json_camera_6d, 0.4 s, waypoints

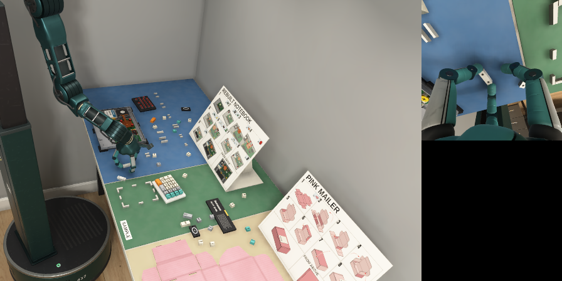R -358 110 1628, -14 78 61, -48 49 -73, 42, tips 0 -29 153, 25 14 152, -26 15 152. Base. Camera 1139, 14 -78 -61
{"arm": {"position": [-0.358, 0.110, 1.628], "rotation": [0.867, 0.392, -0.307, -0.479, 0.488, -0.730], "gripper": 0.042, "thumb": [0.000, -0.029, 0.153], "index": [0.025, 0.014, 0.152], "middle": [-0.026, 0.015, 0.152]}, "base": [0.000, 0.000, 0.000]}

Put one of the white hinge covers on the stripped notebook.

{"arm": {"position": [-0.360, 0.112, 1.630], "rotation": [0.867, 0.394, -0.305, -0.478, 0.484, -0.733], "gripper": 0.021, "thumb": [0.000, -0.023, 0.151], "index": [0.019, 0.011, 0.150], "middle": [-0.020, 0.011, 0.150]}, "base": [0.000, 0.000, 0.000]}
